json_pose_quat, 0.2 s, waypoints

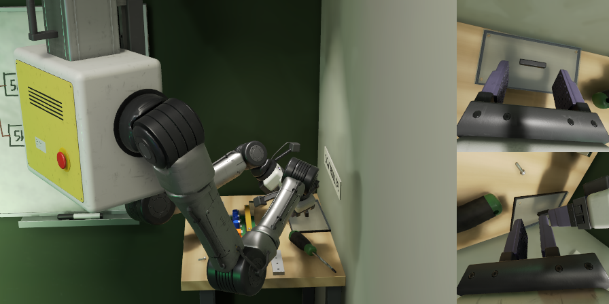R 553 -8 94, 38 53 -76, 3 81 58, 21. L 643 91 69, 59 -39 -71, -55 -84 0, 66. Base. Camera -624 -1296 884, 56 75 -34, 80 -61 -2
{"right": {"position": [0.553, -0.008, 0.094], "rotation": [0.179, 0.072, 0.935, 0.298], "gripper": 0.021}, "left": {"position": [0.643, 0.091, 0.069], "rotation": [0.108, 0.885, -0.266, 0.366], "gripper": 0.066}, "base": [0.000, 0.000, 0.000]}

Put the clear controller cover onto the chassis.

{"right": {"position": [0.553, -0.008, 0.093]}, "left": {"position": [0.654, 0.083, 0.056]}}
